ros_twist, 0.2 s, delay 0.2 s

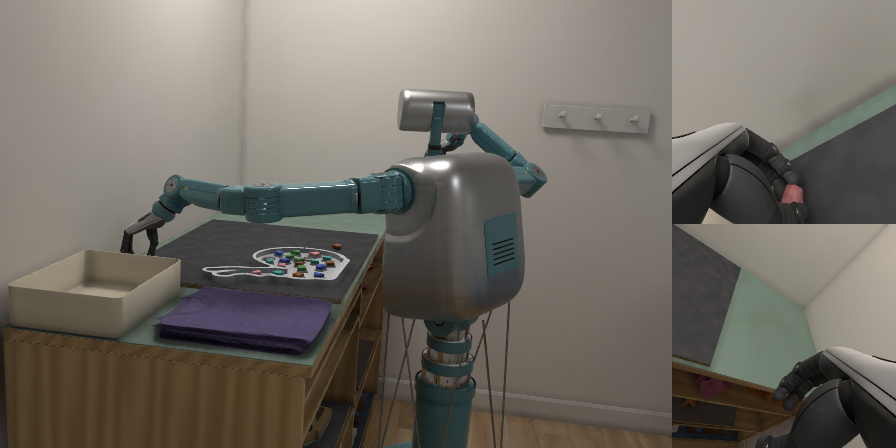R 370 -441 1080, 0 0 -100, 100 0 0, 38, tips 15 20 124, 24 73 125, 7 73 125. L 617 593 897, 1 0 -100, -67 -74 -1, 17, tips 15 -29 124, 24 -61 125, 7 -61 126. Base. Camera -932 1647 1406, 63 -75 -21, -76 -65 5

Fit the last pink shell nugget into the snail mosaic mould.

right_twist: {linear: {x: 0.000, y: 0.000, z: 0.000}, angular: {x: 0.00, y: 0.00, z: 0.00}}
right_gripper: {position: 0.038}
right_thumb: {thumb_x: 0.000, thumb_y: 0.000, thumb_z: 0.000}
right_index: {index_x: 0.000, index_y: 0.000, index_z: 0.000}
right_middle: {middle_x: 0.000, middle_y: 0.000, middle_z: 0.000}
left_twist: {linear: {x: -0.079, y: -0.180, z: 0.064}, angular: {x: 0.01, y: 0.00, z: -1.49}}
left_gripper: {position: 0.002}
left_thumb: {thumb_x: 0.000, thumb_y: 0.000, thumb_z: 0.000}
left_index: {index_x: 0.000, index_y: 0.000, index_z: 0.000}
left_middle: {middle_x: 0.000, middle_y: 0.000, middle_z: 0.000}
cmd_vel: {linear: {x: 0.000, y: 0.000}, angular: {z: 0.00}}
